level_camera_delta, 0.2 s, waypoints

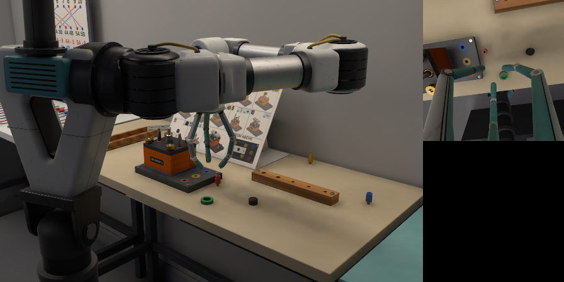R -7 441 1178, 1 100 0, 15 0 -99, 47, tips 0 -30 200, 26 15 199, -26 15 199. Base. Camera 532, 0 31 95, 100 1 0

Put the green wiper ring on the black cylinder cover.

R491536445500485500501t500500500i500500500m500500500 B500500500
